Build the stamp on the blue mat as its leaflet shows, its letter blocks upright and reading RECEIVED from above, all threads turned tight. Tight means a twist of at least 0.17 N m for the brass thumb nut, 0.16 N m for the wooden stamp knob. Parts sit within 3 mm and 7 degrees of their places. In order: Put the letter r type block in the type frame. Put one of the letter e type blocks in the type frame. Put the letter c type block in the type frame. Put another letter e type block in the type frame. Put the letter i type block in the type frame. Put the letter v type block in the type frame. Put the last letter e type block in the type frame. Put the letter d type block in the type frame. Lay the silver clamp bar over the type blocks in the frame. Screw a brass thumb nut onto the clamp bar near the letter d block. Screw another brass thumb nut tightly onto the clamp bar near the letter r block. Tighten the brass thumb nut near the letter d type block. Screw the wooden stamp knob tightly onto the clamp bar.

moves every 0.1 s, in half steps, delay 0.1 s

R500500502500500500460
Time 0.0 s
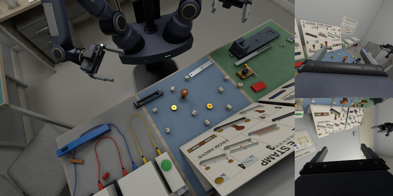C566 R460609334595507469532488594110e412549406 L566602375468507405407477530110e530545446

R514506497500500504460
R533516490503500510460
R557530480509500521500
R578546471514500533460
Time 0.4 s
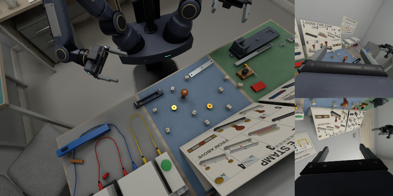C566 R465612332594513470532487594094e412549405 L566602375468507405407477530110e530545446

R592554466515502539460
R596558462511504539460
R594560460506506536473
R593560458502508530500 L500498502
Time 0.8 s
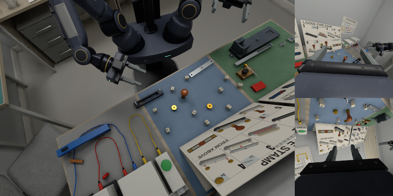C566 R484624325587540471536488592037e412550399 L566602375468507405407477529110e530545446

R594558460502510526500
R594556462502508524500
R594556464504506524500
R596554466505504522500
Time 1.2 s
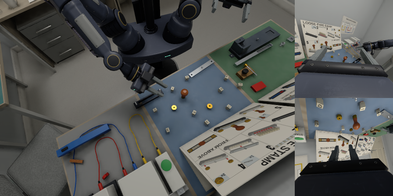C566 R505637316576557468543494590031e418553381 L566602375468507405407477529110e530545446

R598554465505504520500 L500500502
R596554464503506518500
R590556464503506518500
R580554467503504518500
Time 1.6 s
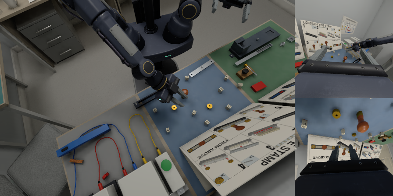C566 R526649307566568468546496589031e440557367 L567602375468507405407477529110e530545446

R562548472503504516500
R539540481501504514500
R517526491501504510500
R504510498
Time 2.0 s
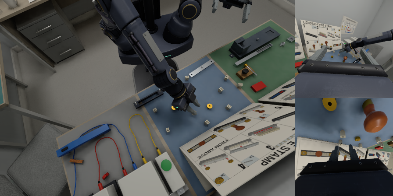C566 R538659302557576469549500587031e465562365 L567602375468507405407477529110e530545446

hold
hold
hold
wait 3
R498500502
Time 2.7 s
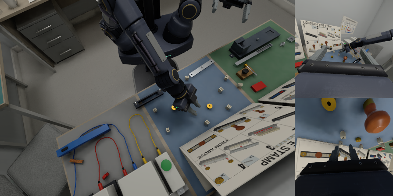C566 R538660302556576468549500587031e468563366 L567602375468507405407477530110e530545446

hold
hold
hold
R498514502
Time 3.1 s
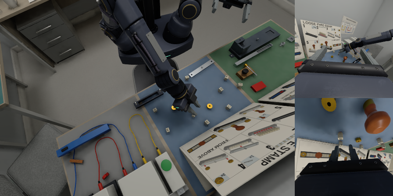C566 R538660302556576468549500587031e468563366 L567602375468507405407477530110e530545446

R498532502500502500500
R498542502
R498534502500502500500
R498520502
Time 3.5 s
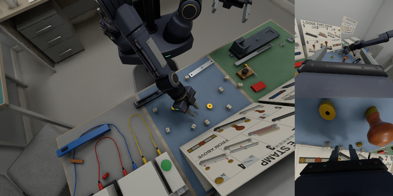C566 R538667302556577468550500586031e467566362 L567602375468507405407477530110e530545446

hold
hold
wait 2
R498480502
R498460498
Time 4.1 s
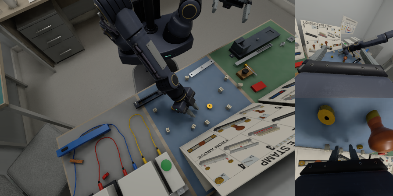C566 R538669302555577468551500586031e467567360 L567602375468507405407477530110e530545446

R499448484500502500500
R496448464
R490470443500502502500
R487494431498502502500
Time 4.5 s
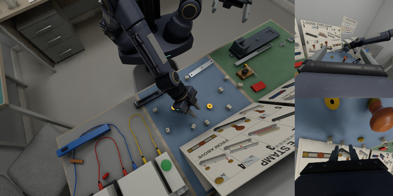C566 R537659298555577467551500586031e470564366 L567602375468507405407477529110e530545446

R488508443498502500500
R489510463500502498500
R493504486500500498500
R496500498
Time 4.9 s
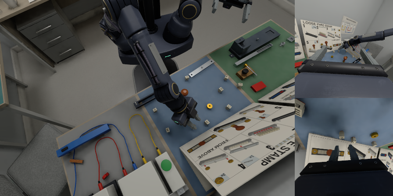C566 R535660286554577466553500585031e472569361 L567602375468507405407477530110e530545446

hold
hold
hold
R500516500
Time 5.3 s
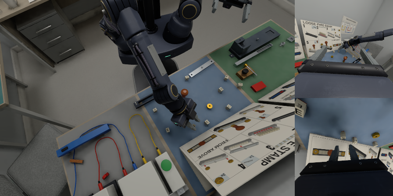C566 R535660285555577466552500585031e471569360 L567602375468507405407477530110e530545446

R500534500
R500542500500500498500
R498536502
R498522502
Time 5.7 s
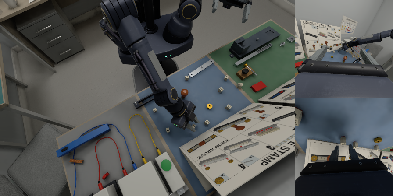C566 R535667285555576466552500585031e471572357 L567602375468507405407477530110e530545446

hold
hold
hold
hold
R498498500500500500478
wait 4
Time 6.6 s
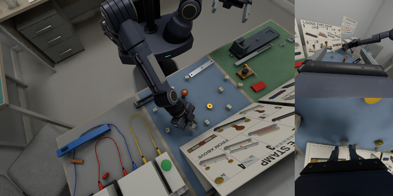C566 R535669285555576466552500585031e470573355 L567602375468507405407477530110e530545446

hold
hold
R498498502
hold
